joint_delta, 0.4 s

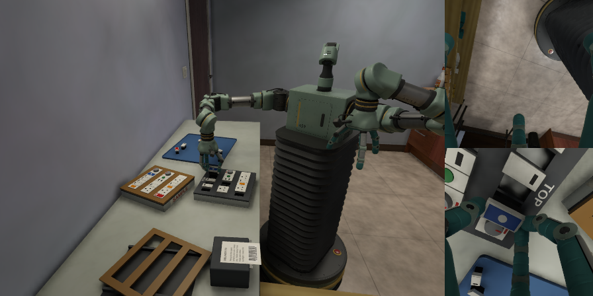R joints 88 48 -89 97 -125 107 -107, 517 -272 80, 1 2 -100, 53 -85 -1, 29, tips 0 -48 148, 6 7 146, -6 7 146. L joints 117 58 -82 121 -114 139 -74, 356 279 295, 0 0 -100, 0 -100 0, 142, tips 0 82 147, 71 -41 147, -71 -41 147. Torso joints 324. Base. Camera 1161 496 658, -62 -65 -43, -72 70 -1

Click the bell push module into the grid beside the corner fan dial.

R470500500498492471510485t500522496i489488491m511488491 B500500500
